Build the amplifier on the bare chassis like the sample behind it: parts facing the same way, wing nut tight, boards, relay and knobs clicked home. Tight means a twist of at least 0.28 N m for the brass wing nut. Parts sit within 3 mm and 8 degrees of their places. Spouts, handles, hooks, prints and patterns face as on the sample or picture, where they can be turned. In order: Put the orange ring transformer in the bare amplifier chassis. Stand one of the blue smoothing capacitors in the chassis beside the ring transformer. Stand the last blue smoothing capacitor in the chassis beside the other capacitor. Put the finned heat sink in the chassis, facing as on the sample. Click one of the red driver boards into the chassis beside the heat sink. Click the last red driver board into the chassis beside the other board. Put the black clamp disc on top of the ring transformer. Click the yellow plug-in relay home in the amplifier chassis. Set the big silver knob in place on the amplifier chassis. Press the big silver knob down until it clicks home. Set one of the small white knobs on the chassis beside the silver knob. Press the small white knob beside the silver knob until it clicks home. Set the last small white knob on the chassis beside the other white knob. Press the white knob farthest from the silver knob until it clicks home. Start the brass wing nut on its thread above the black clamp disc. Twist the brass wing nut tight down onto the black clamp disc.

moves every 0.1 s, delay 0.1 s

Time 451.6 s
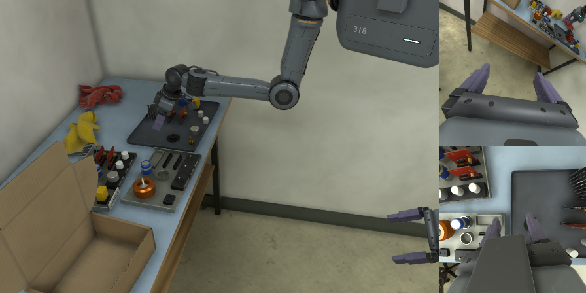C537 R436702566457590505513501599057e547660540 L595691411420552529515471595094e711609411

R509500555500512500500
R509500553500512500500
R509500553500511500500e491499509
R510500554500511499500e489498511
R510501554500512499500e488497514
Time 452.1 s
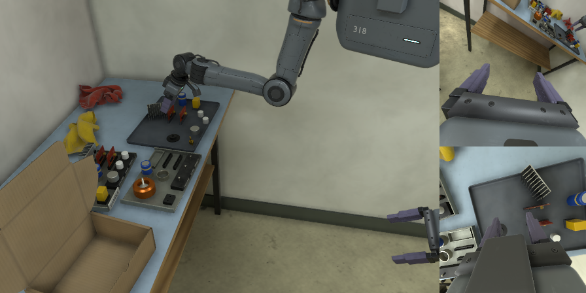C537 R442702595459590514534501594057e544659544 L595691411420552529515471595094e711610411

R510501554501512500500e488497516
R510502554501512500500
R510503553500511499500
R510504553500511499500
R509506550500511500500
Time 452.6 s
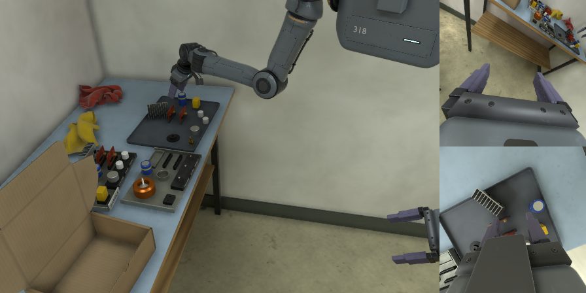C537 R448703625464591522554500584057e537657553 L595691411420552529515471595094e711609411

R507509537500508500500
R505511523500505500500
R503510510
R501507503
hold
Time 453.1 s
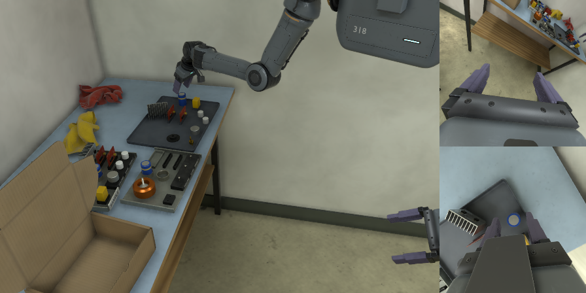C537 R451708640467591526562501578057e532655561 L595691411420552529515471595094e711610411

hold
hold
hold
R499507500
R499514500
R500519500501500500500
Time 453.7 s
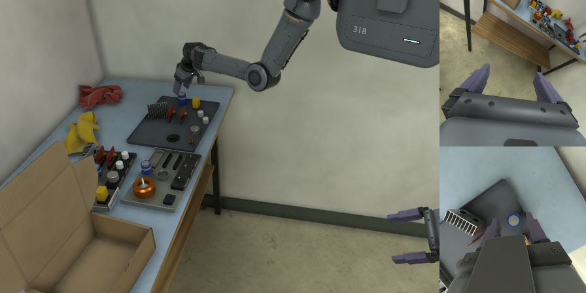C537 R451710640467591526562500578057e531654561 L595691411420552529515471595094e711610411

R500521500501500500460
R500517500500500500460
R500509500500500500460
R500504500
R501502500500500500460
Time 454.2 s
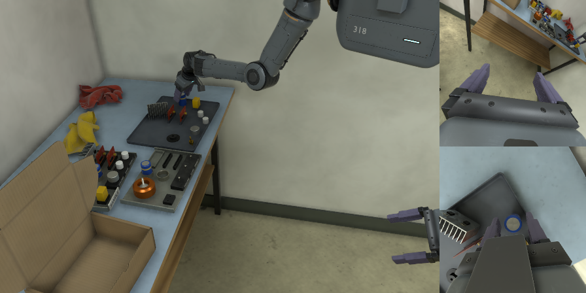C537 R450718640467591527562500578053e530654561 L595691411420552529515471595094e711610411

R500500500500500500462
hold
hold
hold
R500492500
R500482498
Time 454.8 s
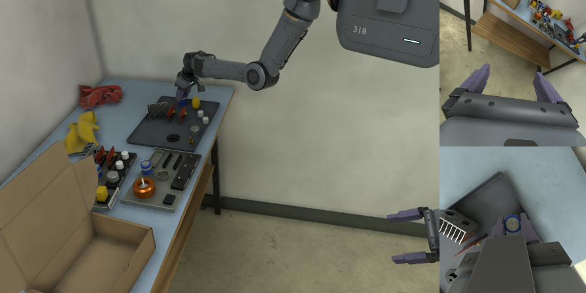C537 R451719639467591527562500578034e530654561 L595691411420552529515471595094e711610411

R500472491500498500500
R499467481500496500500
R498471467500493500500
R496480456500490499500
R496490449499489499500
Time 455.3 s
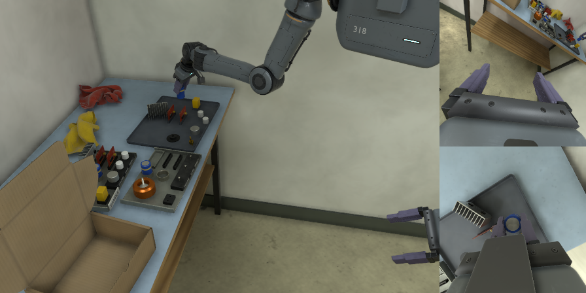C537 R450704631465590525558500582034e535657557 L595691411420552529515471595094e711610411

R496496447499488500500
R497500445500488500500
R496501445500488500500
R496500446500488500500
R496499446500488500500
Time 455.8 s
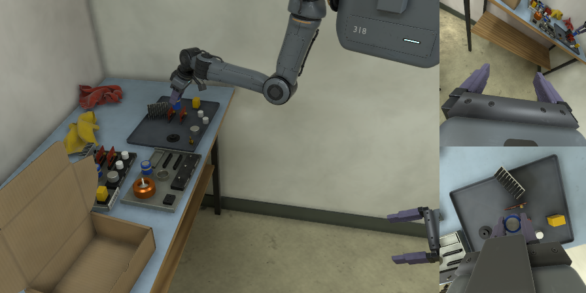C537 R448702602461591517538499592034e545660547 L595691411420552529515471595094e711610411

R497500446499488500500
R497501446499488500500
R497500446500488501500
R497500446500488501500
R497501446499489500500
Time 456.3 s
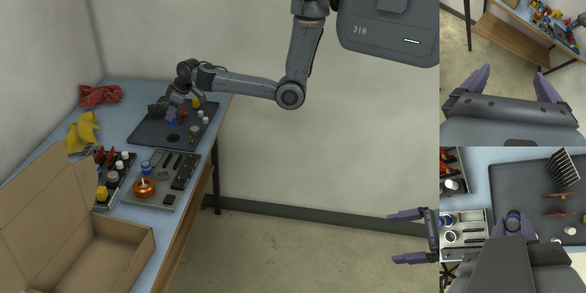C537 R445702569458591507514499599034e555661540 L595691411420552529515471595094e711610411

R496500446500489500500
R497501446500488500500e501499493
R498503446500488500500
R497504445499488500500
R497506447500488500500
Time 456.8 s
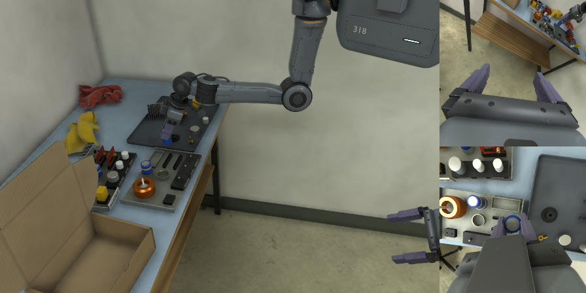C537 R443703542458591498494499600034e556661538 L595691411420552529515471595094e711610411

R497509448500488500500
R498513452500489500500
R498516466499493500500
R499516481499496500500
R500512493
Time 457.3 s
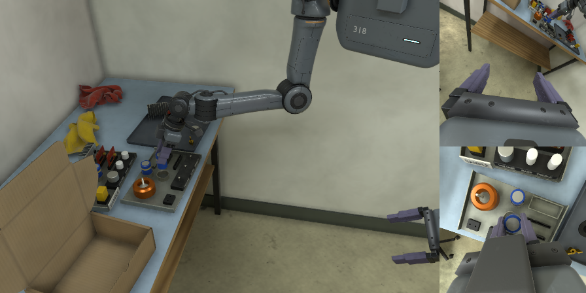C537 R442709517459591490475499597034e553660533 L595691411420552529515471595094e711610411

R500507499
R500503501
R500501500
hold
hold
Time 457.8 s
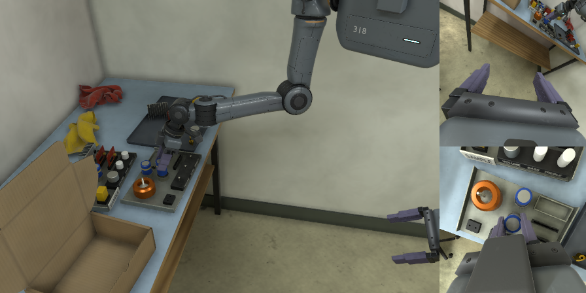C537 R442713515459591489474500596034e553659531 L595691411420552529515471595094e711610411

R500503500
R500507500
R500511500
R500512500500500500515
R500509500
R500505500
